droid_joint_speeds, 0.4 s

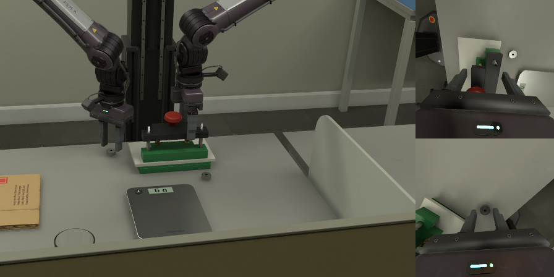R joints 66 38 -124 99 -43 -26 10, 319 -180 34, 0 0 -100, -71 -71 0, 37. L joints 69 12 -108 84 -66 -19 72, 392 9 109, 0 1 -100, 100 0 0, 79. Torso joints 871. Base. Camera 1964 -408 917, -85 26 -46, 26 96 7

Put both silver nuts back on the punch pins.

[0.01, 0.01, 0.00, 0.01, -0.01, 0.00, 0.00, 0.66, 0.28, 0.09, 0.12, 0.31, -0.26, 0.17, 0.50, 0.64, -0.003, 0.000, 0.000, 0.000]
